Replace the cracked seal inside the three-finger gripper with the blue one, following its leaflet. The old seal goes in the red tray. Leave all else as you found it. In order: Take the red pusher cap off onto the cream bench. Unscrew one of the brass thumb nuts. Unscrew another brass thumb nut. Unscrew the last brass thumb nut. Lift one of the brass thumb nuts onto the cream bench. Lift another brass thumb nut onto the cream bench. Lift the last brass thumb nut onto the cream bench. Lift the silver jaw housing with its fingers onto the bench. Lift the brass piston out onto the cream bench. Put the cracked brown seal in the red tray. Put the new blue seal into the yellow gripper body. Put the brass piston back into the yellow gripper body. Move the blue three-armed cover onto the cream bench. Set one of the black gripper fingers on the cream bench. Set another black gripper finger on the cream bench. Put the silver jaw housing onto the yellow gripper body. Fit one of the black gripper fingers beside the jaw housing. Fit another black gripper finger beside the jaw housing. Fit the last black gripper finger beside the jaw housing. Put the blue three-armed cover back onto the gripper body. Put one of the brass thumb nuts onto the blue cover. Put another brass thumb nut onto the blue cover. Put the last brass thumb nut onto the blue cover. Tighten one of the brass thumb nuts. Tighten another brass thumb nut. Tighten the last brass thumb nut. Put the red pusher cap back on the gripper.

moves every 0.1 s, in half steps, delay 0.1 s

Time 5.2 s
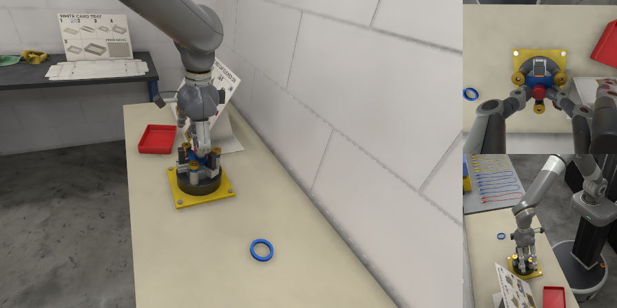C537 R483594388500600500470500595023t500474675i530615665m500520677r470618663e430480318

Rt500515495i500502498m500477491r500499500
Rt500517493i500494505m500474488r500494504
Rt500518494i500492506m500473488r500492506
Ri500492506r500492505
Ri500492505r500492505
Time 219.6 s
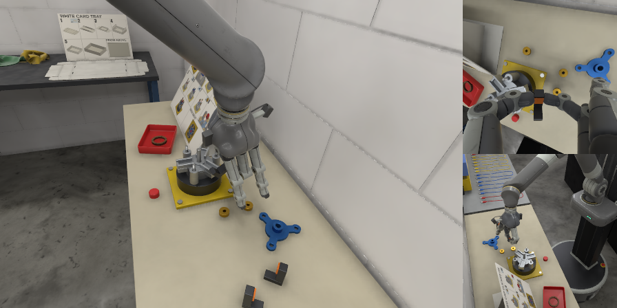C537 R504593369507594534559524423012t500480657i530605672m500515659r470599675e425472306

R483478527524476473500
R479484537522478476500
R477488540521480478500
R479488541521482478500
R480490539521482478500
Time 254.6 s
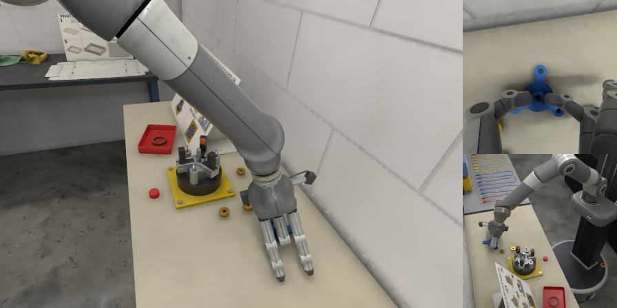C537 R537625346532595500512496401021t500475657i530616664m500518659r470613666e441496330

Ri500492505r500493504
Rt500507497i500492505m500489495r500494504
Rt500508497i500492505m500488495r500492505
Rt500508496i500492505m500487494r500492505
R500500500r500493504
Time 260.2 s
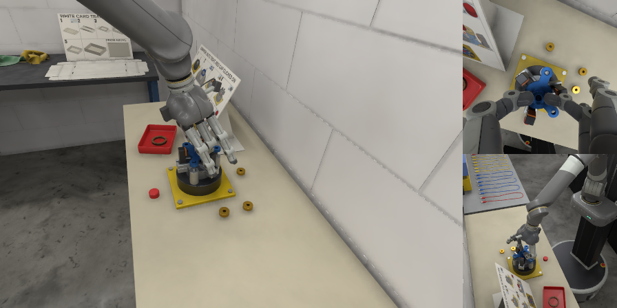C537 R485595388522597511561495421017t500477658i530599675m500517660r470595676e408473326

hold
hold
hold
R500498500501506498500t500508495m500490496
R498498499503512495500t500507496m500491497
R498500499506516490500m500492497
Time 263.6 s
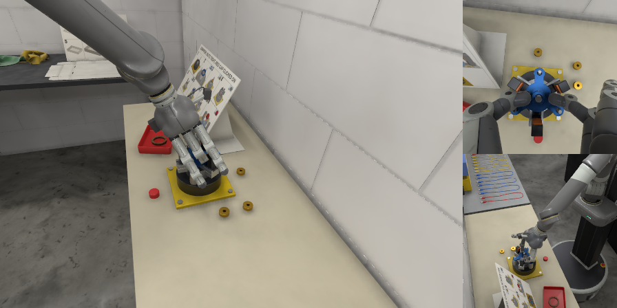C537 R484600387543590511535495407030t500472658i530620661m500525660r470620661e395475333

hold
Rr500502498
Ri500504496m500499500r500504496
R500494500
R500486500i500503497
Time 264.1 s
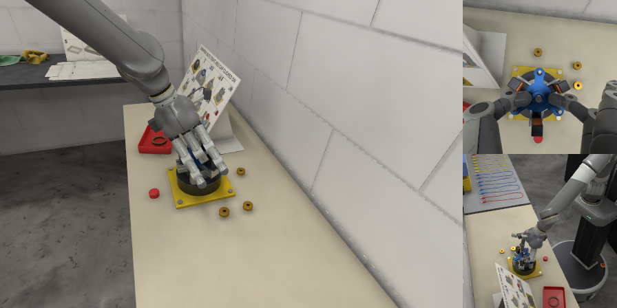C537 R484599387542590511535495407029t500473658i530622659m500525660r470622660e395474332

R500476500499500502500t500499500i500504496m500501500
R500466500500500504500
R502464501497500512500t500492500i500503497m500508500
R502466501493500526500t500488506m500513505
R502472501491502537500t500493500m500507500
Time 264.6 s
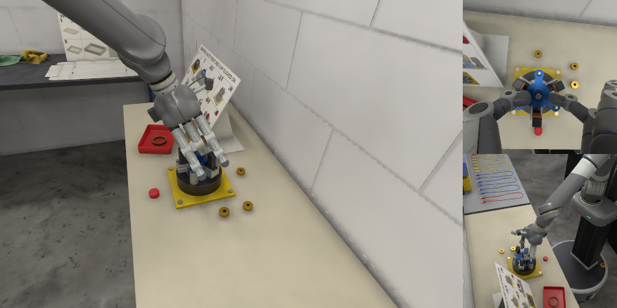C537 R484592387536593510536496407037t500469658i530621660m500529661r470622660e398472328

R502474501489502540500t500493505m500510510
R499476502490500539500t500494507i500503497m500509512
R498480503492500535500t500484515m500515513
R499486502494500527500t500480513m500517508
Ri500503497
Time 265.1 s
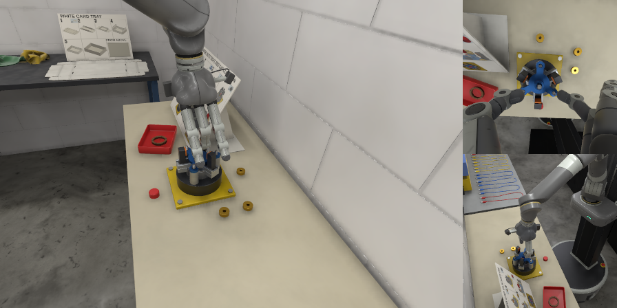C537 R484585388504600501535499406072t500453671i530620661m500548676r470622660e411477331

Rt500491502
Ri500503497
Rt500498499i500503497
Ri500503497
Rt500498501i500503497m500502500
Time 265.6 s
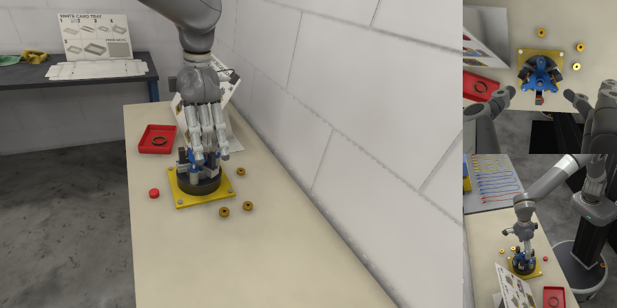C537 R483585387501600500535500406095t500439676i530617664m500558678r470622660e412478331

Rt500490502i500503497m500510501
Rt500481503i500503497m500521502
Rt500473500m500527500
Rt500481499i500505496m500522498r500503497
hold
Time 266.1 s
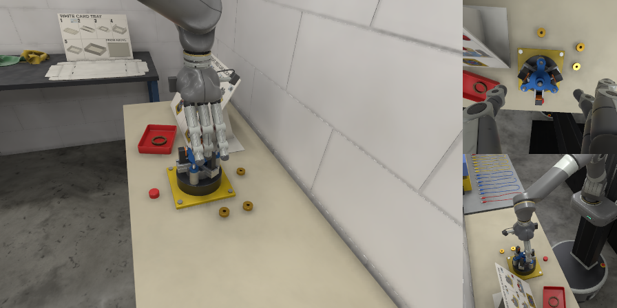C537 R483585388501600500535500406149t500414678i530614666m500586679r470622660e412478331

Rt500493498
Ri500505496
Ri500505496r500503497
R503502495500504500500t500504500i500508493m500495500r500504496
R509508486500510500500t500505500r500504496
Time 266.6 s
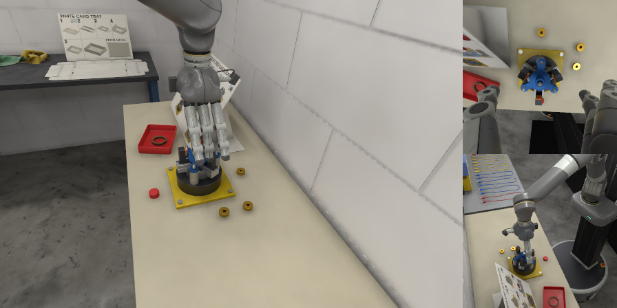C537 R484585387501600500534500406153t500409676i530621660m500589678r470620661e412478331

R515506476500518500500t500512500m500489500
R518500469500526500500t500511500i500502498m500489500
R521494463500530500500t500510499m500489499
R524494463499530502500t500507499m500490499
R524496463499532502500t500505500m500489500
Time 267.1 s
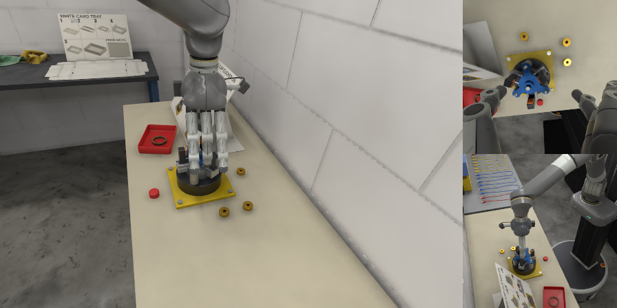C537 R489585378500600500511500401125t500424676i530622659m500572678r470620661e413477330

R524498463498532499500t500506500m500488500
R522500462498530499500t500507500m500487500
R522504462500530500500t500508500m500488500
R525512461500530500500t500508499m500488500
R524518463498530499500t500509500m500488500
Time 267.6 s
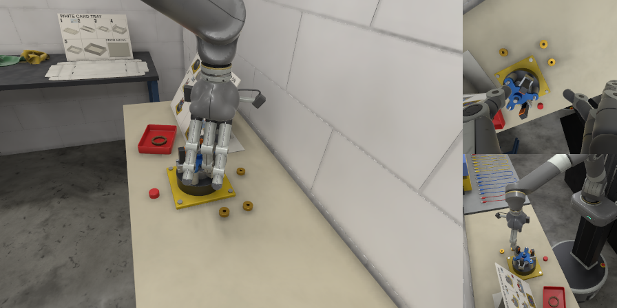C537 R495586368500600499480499402097t500433676i530622659m500553678r470620661e414477329

R521528463498530499500t500509500m500488500
R520540465499528502500t500510500m500488500
R519554470500526500500t500510500m500488500
R516570475500522500500t500510500m500488500
R510578480500514500500t500510500m500495500
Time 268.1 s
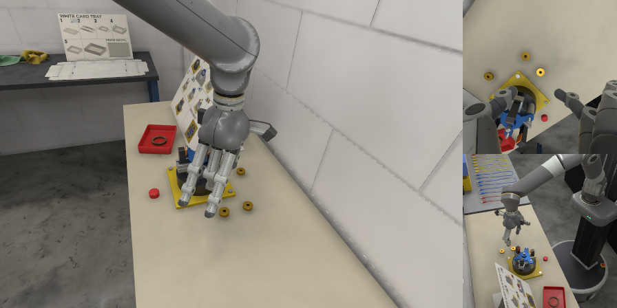C537 R501599359499600499455498411066t500446676i530622659m500535678r470620661e420482333

R508576488498508499500t500511500m500495500
R503558495499504497500t500512500m500496500
R498536499501502498500t500512500
R498516499t500512500
Rt500502499i500502498m500496499r500504496
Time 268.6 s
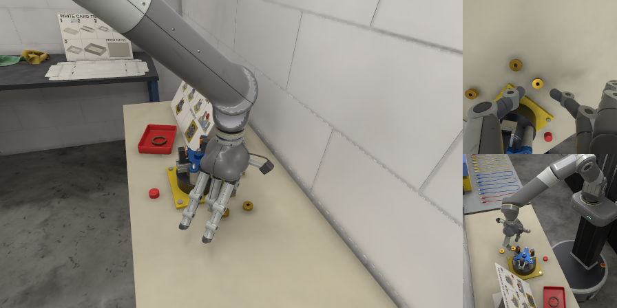C537 R502613357499600499451498413044t500462676i530622659m500529678r470620661e424488337

Rt500503499i500499500m500492498r500502499
Rt500501500i500503497m500499500r500505496
Rt500505500i500503497m500498500r500504497
R502512501t500502500i500506495m500505501r500504497
R505536503t500502500m500499500r500501499
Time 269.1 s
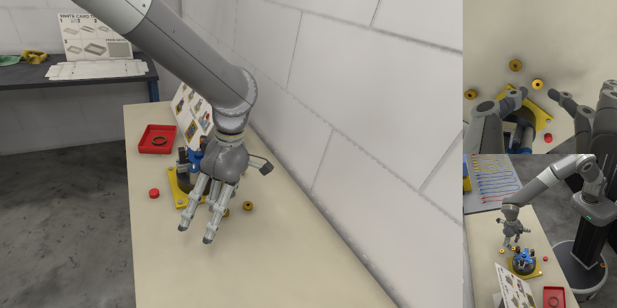C537 R502614357500600499451499413036t500466676i530620661m500526677r470624658e424488337

R504546505t500502500m500504501r500501499
R502542504
R500526500
Rm500501500
R498502499
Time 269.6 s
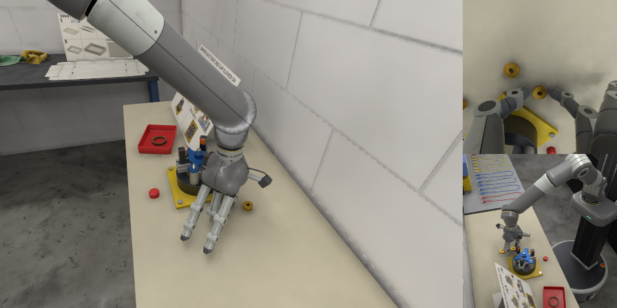C537 R503623358500600499451499413038t500468676i530624657m500529678r470624657e428493340

hold
Rt500504500m500495500
hold
Rt500504500m500495500
Rt500504500m500495500
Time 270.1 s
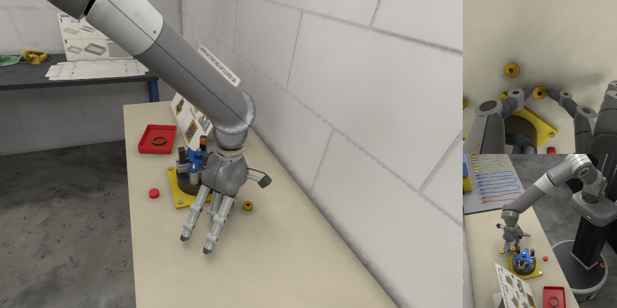C537 R502623358500600499451499413031t500471676i530624657m500525678r470624657e428493340

Rt500504500m500495500
Rt500504500m500495500
Rt500504500m500495500
Rt500501500m500497499
Rt500505498i500498502m500490496r500497503
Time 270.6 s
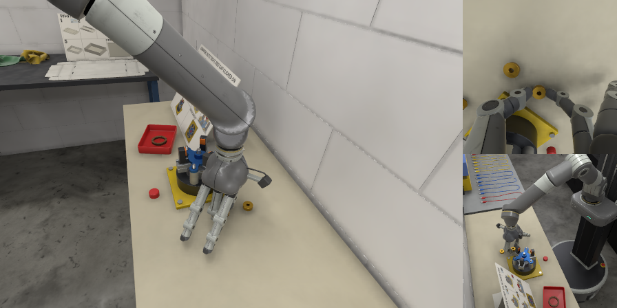C537 R502623358500600499451499413024t500474676i530624657m500521679r470624657e428493339

Rt500510496i500494505m500484493r500493506
Rt500511496i500490508m500483493r500493506
Rt500511497r500492506
Ri500492506r500492506
Ri500492505r500492506
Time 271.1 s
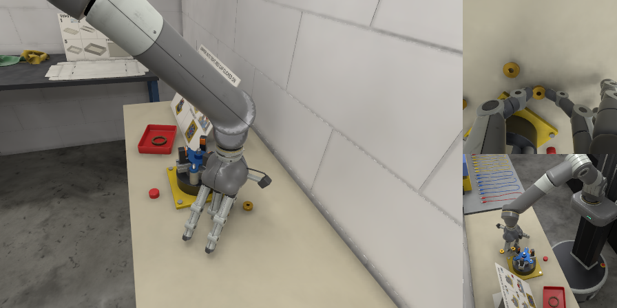C537 R502623358500600499451499413021t500475675i530614666m500519677r470614665e428493340

Ri500492505r500492505
R500488500i500492505r500492505
R500464500i500492505
R499436502500494500500i500492504r500493504
R495414504500484500500
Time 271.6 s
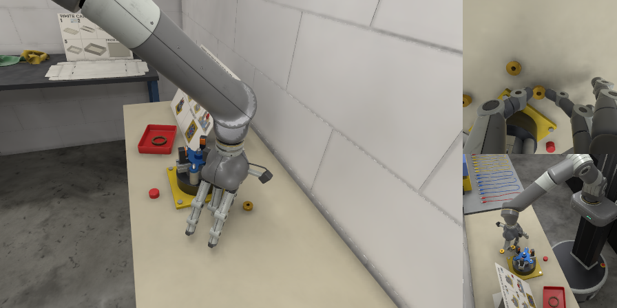C537 R502615358500600499453499412021t500475675i530601674m500519677r470604672e425489337

R489408510499470502500i500496502e474456462
R483414515499456502500i500496502r500497501
R478426519499442502500
R474436522500430500500i500497501r500497501
R472448525500424500500r500496501
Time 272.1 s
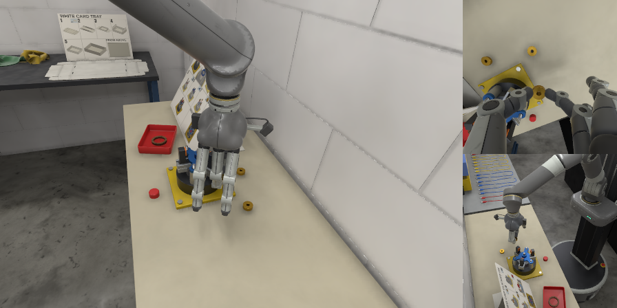C537 R497593363501600499499499400021t500475675i530595676m500519677r470598675e417478327

R469460526499420502500
R469470526499416502500
R468476527499414502500
R466484528501414503500
R466492528502414501500
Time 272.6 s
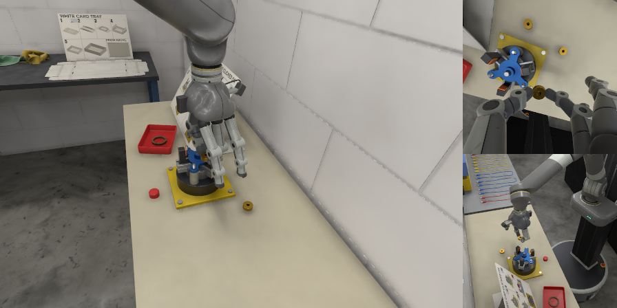C537 R488585370501600499573498431021t500475675i530594676m500519677r470594676e414473320

R469502526500418500500
R472508522500428500500
R480522516502448501500
R491538506501474503500
R497544501
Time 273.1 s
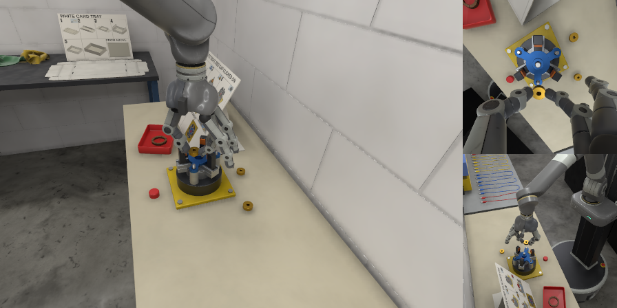C537 R482590375501600500598499482021t500475675i530594676m500519677r470594676e415473320

R499536502500500500500
R500526500
R500520500
R501514498
hold
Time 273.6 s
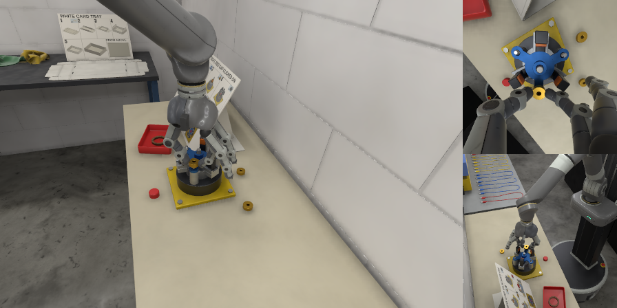C537 R482597375501600500598499482021t500475675i530594676m500519677r470594676e417475322

hold
hold
R500500500500498500500t500508497m500488496
Rt500503499m500496499
Rt500499500m500501500
Rt500498500m500502500
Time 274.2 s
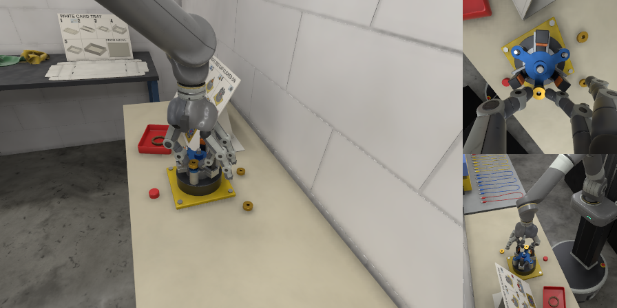C537 R482597375501600500599499483025t500473676i530594676m500521678r470594676e417475322

Rt500497500m500503500
Rt500496500m500504500
Rt500495500i500515492m500506500r500514493
Rt500498500i500517491m500505500r500520489
Ri500517490m500504500
Ri500516489r500514490
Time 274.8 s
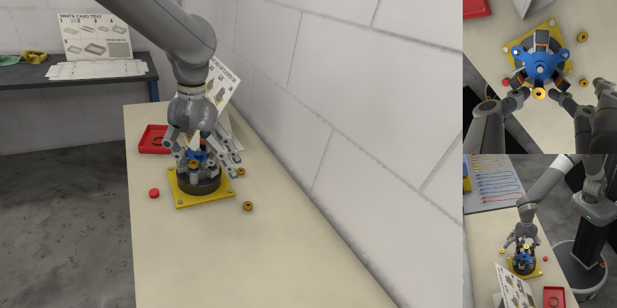C537 R482597375501600500599499483035t500469676i530610668m500527678r470611667e417475322

R500496500i500513490r500511492
R500476500i500509492r500509493
R500454500i500505496r500506495
R503446502500504500500
R514452509500508500500
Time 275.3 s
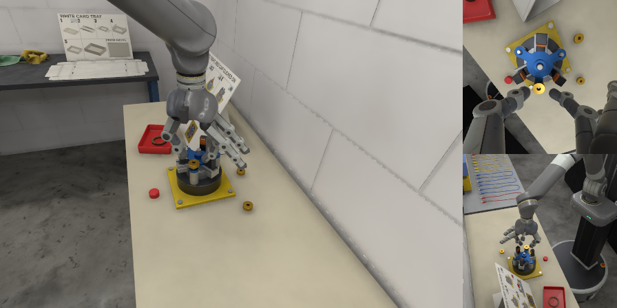C537 R482589375502600500598498482036t500469676i530625657m500528678r470624657e415473320

R532472525500518500500
R550492541500530500500t500499500m500501500
R563514550499538502500
R569528551500540500500
R568540550501540498500
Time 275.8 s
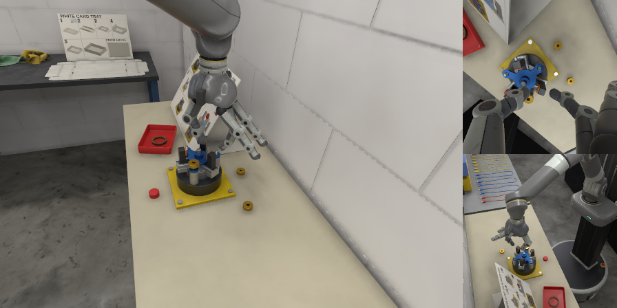C537 R496588386501600499589499454038t500469676i530624657m500529678r470624657e423483330

R564546548501540498500
R560556548501536498500
R556564543501532498500
R548570533501528498500
R534570524501522498500
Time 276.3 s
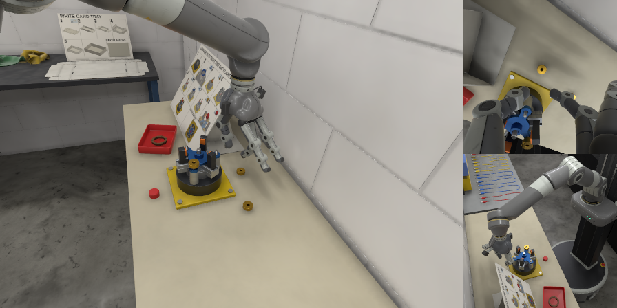C537 R512604398500600498569498427038t500468676i530624657m500529678r470624657e436505344

R519558515502512497500
R508538505
R502518501
hold
R500500500
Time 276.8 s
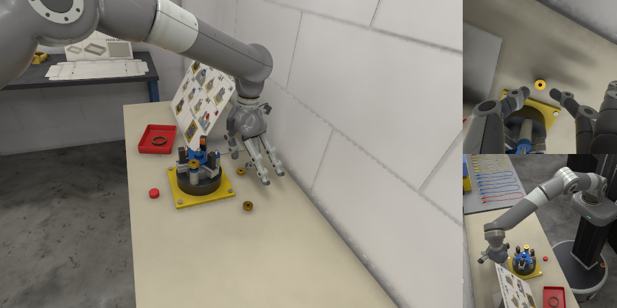C537 R515613400501600498565498424038t500468676i530624657m500529678r470624657e439511346

hold
hold
hold
R503524499
R504546498
R502548497
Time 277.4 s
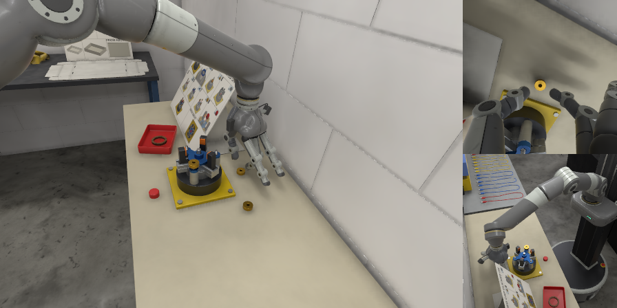C537 R515617400502600499565498424038t500468676i530624657m500529678r470624657e440513347

R501534498502502501500
R500516500
R500504500500500500500
hold
Rt500503500m500496500
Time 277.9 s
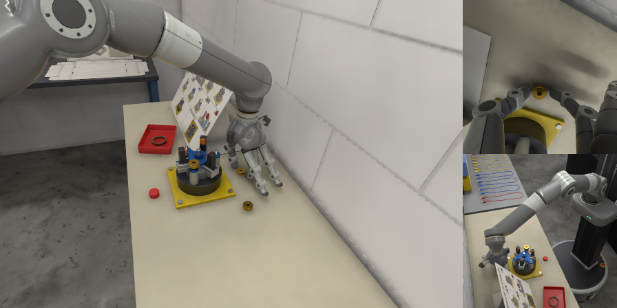C537 R515623400501600499565499424038t500469675i530624657m500529678r470624657e441516347

Rt500504500m500495500
hold
R501502498t500504500m500495500
Rt500504500m500495500
Rt500504500m500495500
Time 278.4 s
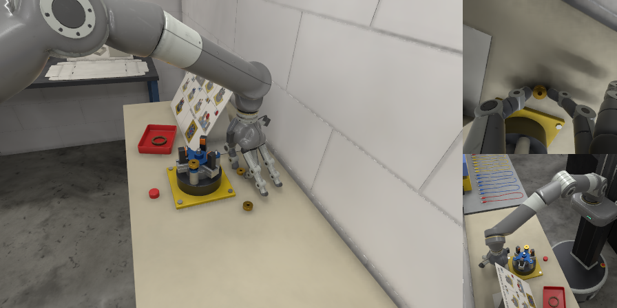C537 R515623400501600499565499424027t500473675i530624657m500522678r470624657e441515347

Rt500504500m500495500
Rt500501500m500499500
Rt500503499i500499500m500494498r500499502
Rt500507498i500496504m500487495r500495505
Rt500511496i500492506m500482493r500493506
Ri500492507r500493506
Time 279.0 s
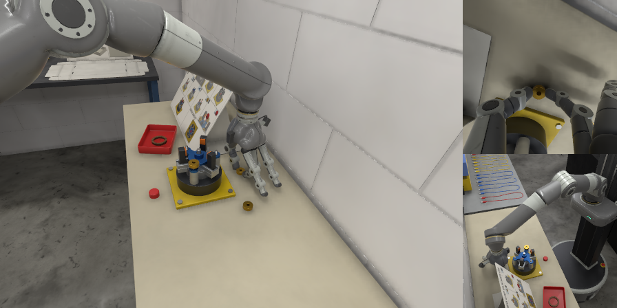C537 R515623400501600499565499424021t500475675i530619662m500519678r470621661e441515347

Rt500512496i500492506r500492506
Rt500511497i500492505r500492506
Ri500492505r500492506
R500498500i500492505r500492505
R500478500i500492505r500493504
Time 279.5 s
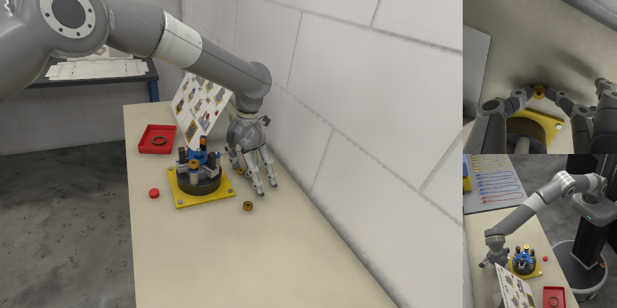C537 R515623400501600499564499424021t500475675i530606671m500519678r470609669e441515347

R499450502500502500500i500492504r500495503
R493422500500508500500i500495502r500494503
R485408498498514499500i500496502r500494503
R473408497498524499500i500496502
R462416497500534500500r500495502
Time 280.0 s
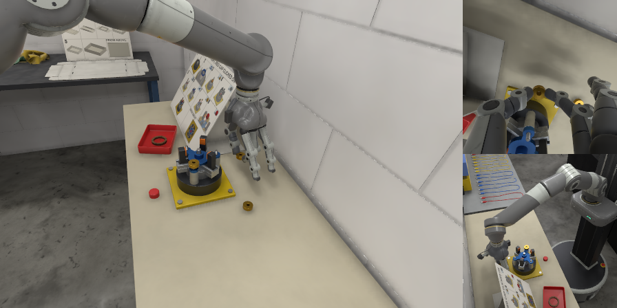C537 R512602400501600499555498417021t500475675i530597675m500519678r470600674e435504345

R454426494499544502500
R445436493499552502500r500496502
R438448494499558502500
R433458493499562502500
R432470492497566501500
